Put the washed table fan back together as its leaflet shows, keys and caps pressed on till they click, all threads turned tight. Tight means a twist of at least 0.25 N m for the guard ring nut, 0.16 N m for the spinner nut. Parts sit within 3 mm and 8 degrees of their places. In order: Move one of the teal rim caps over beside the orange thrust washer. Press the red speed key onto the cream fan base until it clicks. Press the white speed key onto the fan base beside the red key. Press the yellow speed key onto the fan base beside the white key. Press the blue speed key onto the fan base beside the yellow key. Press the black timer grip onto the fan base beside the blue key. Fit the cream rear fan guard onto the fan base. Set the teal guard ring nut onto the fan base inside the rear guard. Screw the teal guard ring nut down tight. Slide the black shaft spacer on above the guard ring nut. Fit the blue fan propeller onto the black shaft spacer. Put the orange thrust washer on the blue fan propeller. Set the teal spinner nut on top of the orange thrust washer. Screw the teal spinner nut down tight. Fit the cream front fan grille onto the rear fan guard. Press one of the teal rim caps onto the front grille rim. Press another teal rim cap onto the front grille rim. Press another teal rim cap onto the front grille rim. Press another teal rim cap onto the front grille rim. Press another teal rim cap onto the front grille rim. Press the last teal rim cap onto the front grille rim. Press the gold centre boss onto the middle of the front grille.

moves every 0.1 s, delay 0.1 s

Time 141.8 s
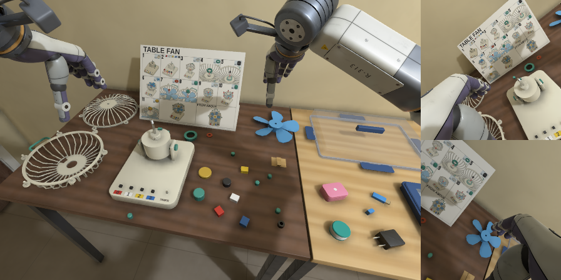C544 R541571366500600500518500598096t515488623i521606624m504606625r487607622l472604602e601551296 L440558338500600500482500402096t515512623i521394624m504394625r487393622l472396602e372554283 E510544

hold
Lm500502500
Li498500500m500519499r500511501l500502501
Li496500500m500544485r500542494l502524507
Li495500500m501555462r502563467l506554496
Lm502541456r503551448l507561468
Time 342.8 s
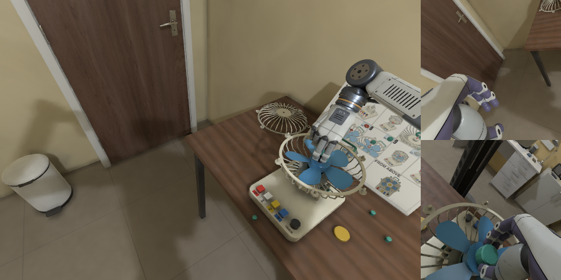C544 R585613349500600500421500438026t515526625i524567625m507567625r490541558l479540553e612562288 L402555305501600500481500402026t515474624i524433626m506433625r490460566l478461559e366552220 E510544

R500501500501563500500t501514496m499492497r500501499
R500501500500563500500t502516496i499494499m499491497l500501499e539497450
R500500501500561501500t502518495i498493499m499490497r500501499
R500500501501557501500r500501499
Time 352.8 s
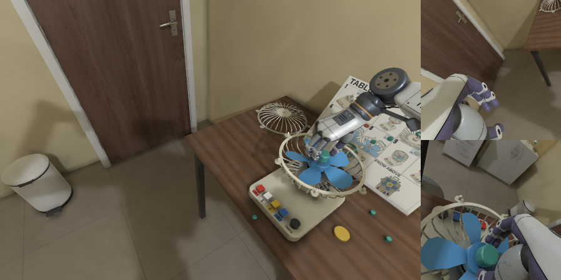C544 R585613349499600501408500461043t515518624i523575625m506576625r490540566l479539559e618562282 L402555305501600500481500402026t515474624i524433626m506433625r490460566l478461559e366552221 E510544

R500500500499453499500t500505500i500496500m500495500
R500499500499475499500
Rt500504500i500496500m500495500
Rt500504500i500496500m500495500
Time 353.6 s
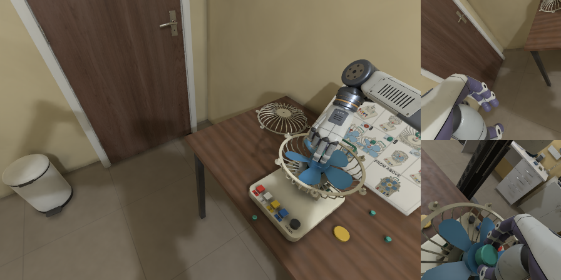C544 R585613349500600500432500426029t515524625i523568625m506567626r490540566l479539559e609561291 L402555305501600500481500402026t515474624i524433626m506433625r490460566l478461559e366552220 E510544

Rt500508498i500499499m500496498r500500499
Rt501515497i500496499m499493498r500500497l500500498
Rt502518495i499492498m499491497
Rr500500497l501500497
Rm500490496r500500497
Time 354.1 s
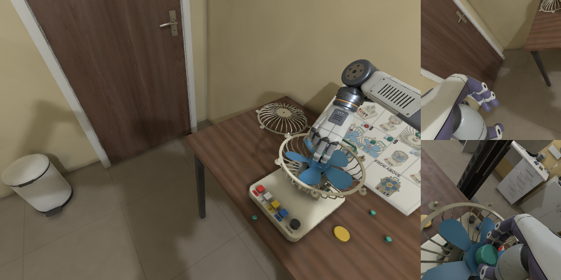C544 R585613349500600500432500426026t515526624i523567625m506567625r490540563l479539557e609561291 L402555305501600500481500402026t515474624i524433626m506433625r490460566l478461559e366552220 E510544

Rt501517496l501501498
Rt501513497i500495499m500492497r500500497l500500498
Rt501512498m500493498l500500498
Rt501512497r500501497l500500498
R500500500500507500500i499496499r500501497l500501498
R500501500500527500500l500501498
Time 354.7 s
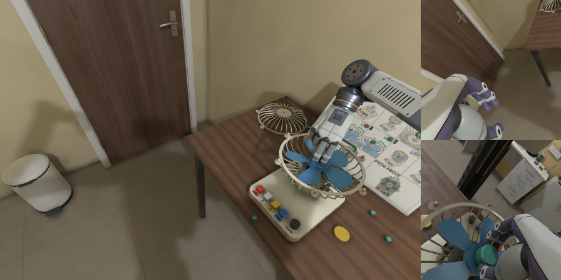C544 R585613349500600500432500427026t515525624i524567625m506566625r490541559l479540553e609561291 L402555305501600500481500402026t515474624i524433626m506433625r490460566l478461559e366552220 E510544

R500501500500548500500e537505467
R501501500501560500500t501514497i499495499r500501499l500501499
R500501500501563500500t501515496i499494498m500492497e546500450
R500501500501563500500t501517495i499493498m500491496r500501499l500501499
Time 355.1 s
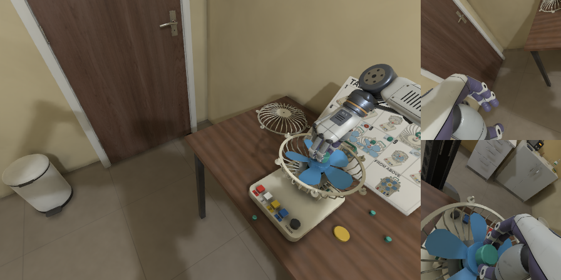C544 R585613349501600500403501477026t515526624i524567625m506567625r490541557l478541551e623562277 L402555305501600500481500402026t515474624i524433626m506433625r490460566l478461559e366552220 E510544

R500501500500562501500r499501499
R500501500501558501500m499491497e527492458
R500500500501554501500
R500500500501550500500
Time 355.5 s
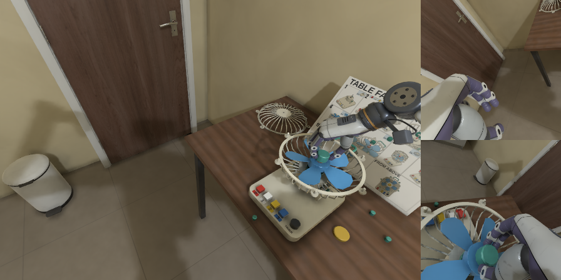C544 R585614349501600500415501553026t515526624i524566625m506566625r490542556l478542551e634560261 L402555305501600500481500402026t515474624i524433626m506433625r490460566l478461559e366552220 E510544

R500500501501546501500
R500501501500545500500
R500501500500545500500
R500501500500546500500t502515496i499494499r500501500e498506504 Le500500501
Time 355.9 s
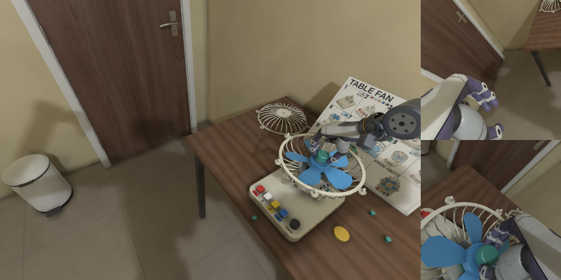C544 R585614349500600500453500588026t515526624i524567625m506566625r489542556l478542551e637557256 L402555305501600500481500402026t515474624i524433626m506433625r490460566l478461559e366552220 E510544

R500501501500548500500t502517496
R500501501500554500500
R501501501500559500500i499493498
R500501501500563500500
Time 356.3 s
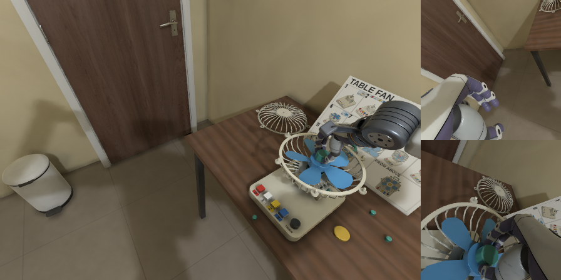C544 R585613349500600500522500597026t515526624i524567625m506566625r490543556l478542551e633559263 L402554305501600500481500402026t515474624i524433626m506433625r490460566l478461559e366552220 E510544

R501501501500559499500t502512497i499495499m500493498e472501543
R500500501500540499500t500504499i500499500m500498499
R501500500t500499500i500502500m500502500
Rt501497500i500504500m500504500
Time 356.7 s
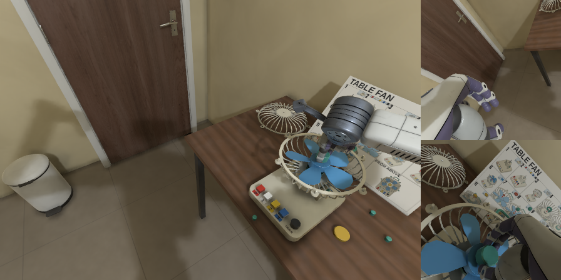C544 R585613349500600501574500567027t514525624i523566625m506566625r490543556l478542551e627559273 L402555305501600500481500402026t515474624i524433626m506433625r490460566l478461559e366552220 E510544

Rt501496500i500506500m500506500
Rt501494500i500507500m500507500r500500503l500499501
Rr500497506l501498505
Rt500498500r500499504
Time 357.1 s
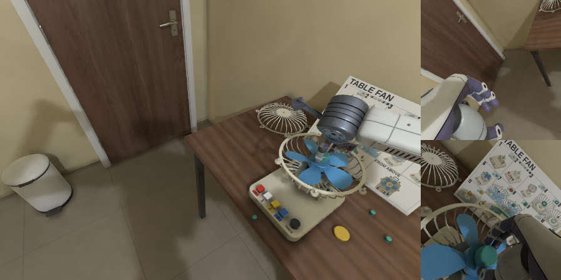C544 R585613349500600501577500564038t515520624i524572625m506573625r490543557l478541551e626559274 L402555305501600500481500402026t515474624i524433626m506433625r490460566l478461559e366552220 E510544

R500500500499495500500r500498506l501498504
R500500500499475500500r500499505l500499504
R500500500500454500500r500499503l500500504
R501499499500441500500r500500502
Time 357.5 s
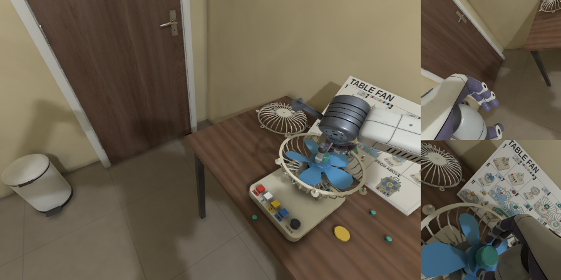C544 R585613349500600499564500577042t515518624i524575625m506575625r490540565l478538558e630559269 L402555305501600500481500402026t515474624i524433626m506433625r490460566l478461559e366552220 E510544

R501498499500439501500e523492461
R500498500501443501500
R500498501501448501500
R500499500501452501500
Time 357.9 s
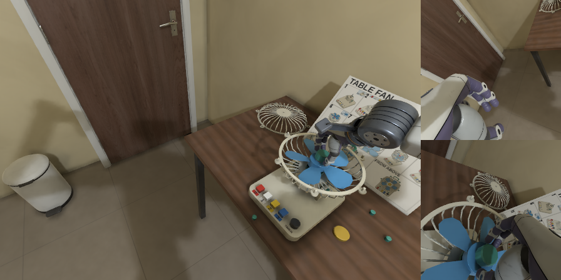C544 R585613349500600499502501600042t515518624i524575625m506575625r490540566l478539559e635557259 L402554305501600500481500402026t515474624i524433626m506433625r490460566l478461559e366552221 E510544

R501499501501454501500e501500498
R501500501501456501500
R500500501500455501500e494503513
R500500500500454501500
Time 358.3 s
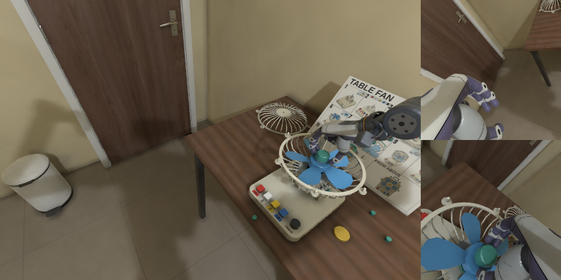C544 R585613349501600500445500584042t515518624i524575625m506575625r490540566l478539559e636558257 L402555305501600500481500402026t515474624i524433626m506433625r490460566l478461559e366552220 E510544

R500499501500452500500
R500500500500446500500e479509536
R499501500500441500500
R499501500500438500500
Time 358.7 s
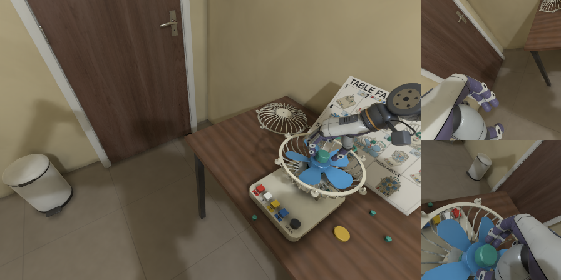C544 R585613349501600500407501536042t515518624i524575625m506575625r490540566l478539559e632561266 L402555305501600500481500402026t515474624i524433626m506433625r490460566l478461559e366552220 E510544

R499502500500436500500e458501550
R500502500500436500500
R500501501499439499500t500505500i500496500m500495500
R500500500499456499500
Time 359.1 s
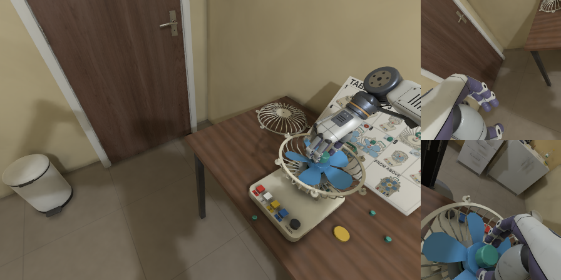C544 R585613349499600501414499448042t515518624i524575625m506575625r490540566l478539559e613562287 L402555305501600500481500402026t515474624i524433626m506433625r490460566l478461559e366552220 E510544

Ri500496500m500495500
Rt500504500i500496500m500495500
Rt500504500i500496500m500495500
R501500500500500499500t500499500i500496500m500495500
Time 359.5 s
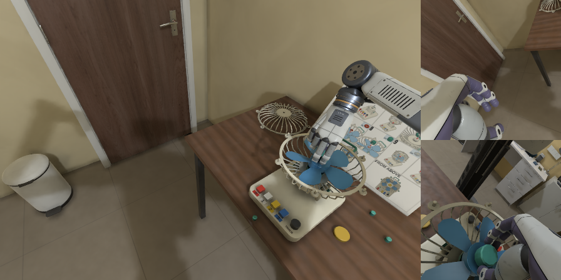C544 R585613349499600500432499427032t515523624i524570625m506569625r490540566l478539559e609562291 L402555305501600500481500402026t515474624i524433626m506433625r490460566l478461559e366552220 E510544

Ri500496500m500499500
Ri500496500
Rt501505499i500499500m500497499
Rt501512498i499497499m500494498r500500498l501500498
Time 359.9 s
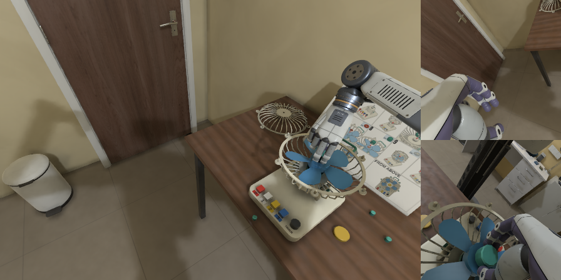C544 R585613349500600500432500426030t515522624i524566625m506567626r490540566l478539559e609561291 L402555305501600500481500402026t515474624i524433626m506433625r490460566l478461559e366552220 E510544

Rt502516496i499494498m500492497r500500497
Rt501512498i499495499m500493498l501500497
Rr500500497
Rt501510498r500500497l501500498
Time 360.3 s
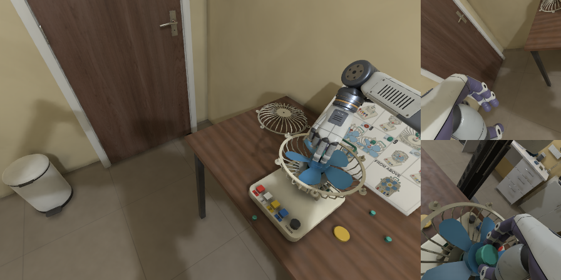C544 R585613349500600500432500426027t515525624i524567625m506566626r490540563l479539557e609561291 L402555305501600500481500402026t515474624i524433626m506433625r490460566l478461559e366552220 E510544

Ri499495498l501501498
Rr500500497l500500498
R500500500500510500500
R500500500500532500500r500501497l500500498e524499482
R501500500500552500500t501512497m500493497l500501498
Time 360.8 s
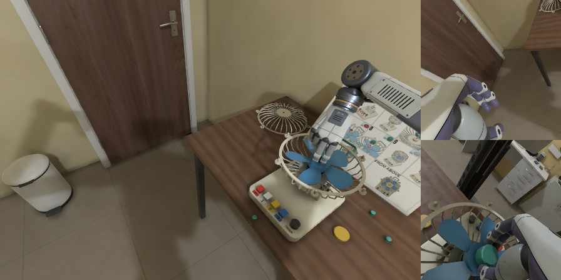C544 R585613349500600500427500431027t515525624i523566625m506566626r490540559l479539554e612562288 L402555305501600500481500402026t515474624i524433626m506433625r490460566l478461559e366552220 E510544

R501500500500562500500r500501498
R501500500501563500500t501513497i499494499m500492497r500501498l500501499e545501450
R500500500501563501500t501514496i499492498l500501499
R500500500501561501500t501515496m499491496r500501499l500501499
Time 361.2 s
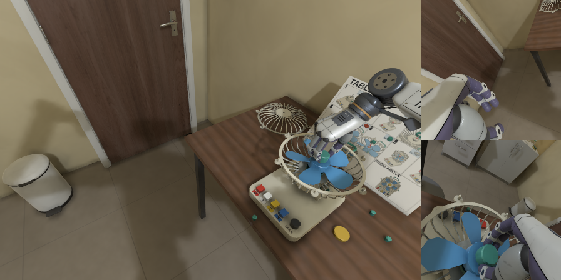C544 R585613349501600500400501502026t515525624i523567625m506566625r490541557l478541552e628561271 L402555305501600500481500402026t515474624i524433626m506433625r490460566l478461559e366552220 E510544

R500500500501558501500r499502499e526488459
R500500500501553500500
R500500500501549500500e514482476
R500500500501545501500
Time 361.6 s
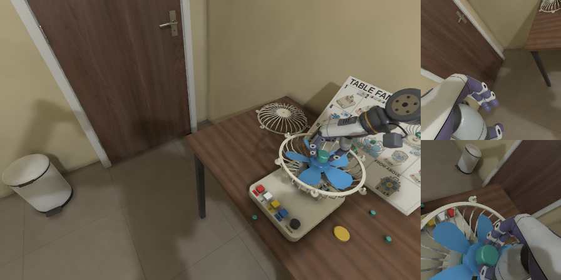C544 R585614349501600499427501568026t515525624i523566625m505566625r490543556l478542551e635557259 L402555305501600500481500402026t515474624i524433626m506433625r490460566l478461559e366552220 E510544

R500500500501543501500
R500501500500544500500e502500498
R500501500500545500500e498510504 Le500500501
R500500501500548500500
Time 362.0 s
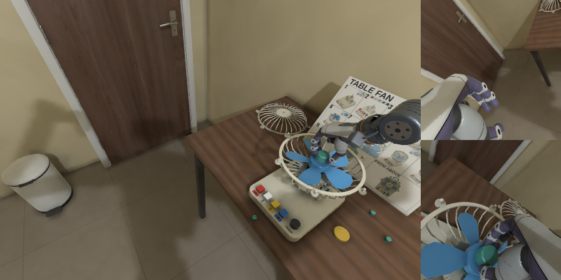C544 R585614349500600500468500595026t514526624i523566625m505566625r489543556l478542551e637555256 L402555305501600500481500402026t515474624i524433626m506433625r490460566l478461559e366552220 E510544

R500500501500554500500
R500500501500560500500
R500500501500563499500
R500500500500557499500t501510498i500495499m500494498
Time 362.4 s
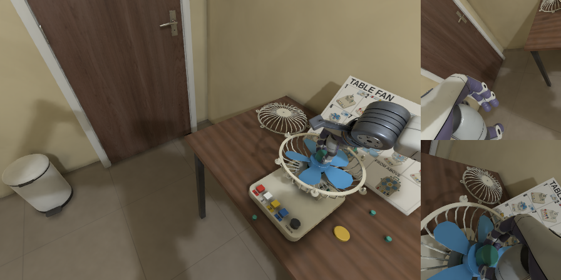C544 R585613349499600500543501590026t514525624i523566625m505566625r489543556l478542551e631558267 L402554305501600500481500402026t515474624i524433626m506433625r490460566l478461559e366552220 E510544

R500500500500537499500t500502500i500499500m500499500e480501528
Rt500499500i500502500m500502500 Le500500500
Rt501497500i500504500m500504500
Rt501494500i500507500m500508500r500499501l500500501
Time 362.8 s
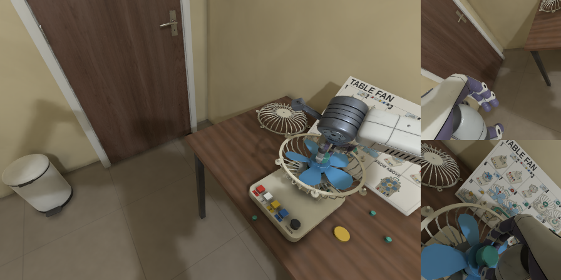C544 R585614349500600501577500564029t513523624i524567625m505567625r489543556l478542551e626559274 L402555305501600500481500402026t515474624i524433626m506433625r490460566l478461559e366552220 E510544

Rt501494500i500507500r500498504l501498503
Rt501497500r500499503l501497504
Rm501502500r500499506l500499504
R500500500500493500500l500500502
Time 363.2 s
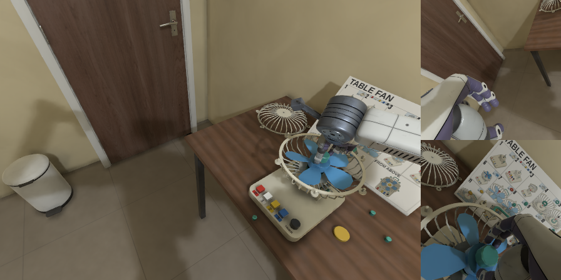C544 R585614349500600500577500564042t515518624i524574625m505575625r490541559l478540554e626559274 L402555305501600500481500402026t515474624i524433626m506433625r490460566l478461559e366552220 E510544

R500500500500473500500l501500502
R501500500500453500500r500500502l501500502e525496464
R501499499500441500500r500500502
R501497499500440500500r500500502l500500502e523492461
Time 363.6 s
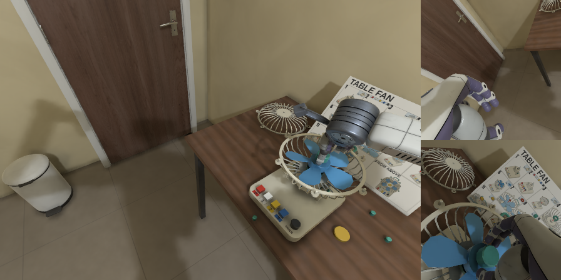C544 R585614349500600499555500583042t515518624i524575625m506575625r490541563l479539557e630559268 L402555305501600500481500402026t515474624i524433626m506433625r490460566l478461559e366552220 E510544

R500497500500446501500e515486472 Le500500499
R500498501501452501500r500499501e508481481
R500499501501455501500r500499501l501500501
R501499501501457501500
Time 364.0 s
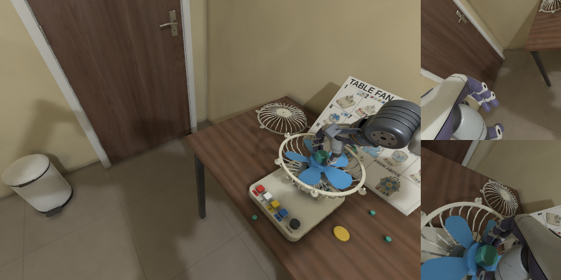C544 R585613349501600499487501599042t515518624i524575625m506575625r490541565l478539559e636554258 L402555305501600500481500402026t515474624i524433626m506433625r490460566l478461559e366552220 E510544

R501499501500457501500
R501500501500457501500
R500500500500454501500e492510517
R500500500500451501500
